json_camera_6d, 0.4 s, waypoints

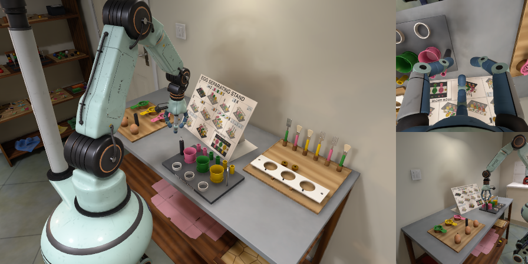R -101 -23 1165, -9 80 59, -6 -59 80, 38, tips 0 -27 147, 24 13 147, -24 14 147. Base. Camera 1596, -2 -83 -55
{"arm": {"position": [-0.101, -0.023, 1.165], "rotation": [-0.995, -0.039, -0.097, -0.055, -0.592, 0.804], "gripper": 0.038, "thumb": [0.000, -0.027, 0.147], "index": [0.024, 0.013, 0.147], "middle": [-0.024, 0.014, 0.147]}, "base": [0.000, 0.000, 0.000]}

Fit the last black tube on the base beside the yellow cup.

{"arm": {"position": [-0.209, -0.071, 1.265], "rotation": [-0.881, 0.229, -0.413, -0.471, -0.500, 0.727], "gripper": 0.039, "thumb": [0.000, -0.027, 0.147], "index": [0.024, 0.014, 0.147], "middle": [-0.024, 0.014, 0.147]}, "base": [0.000, 0.000, 0.000]}
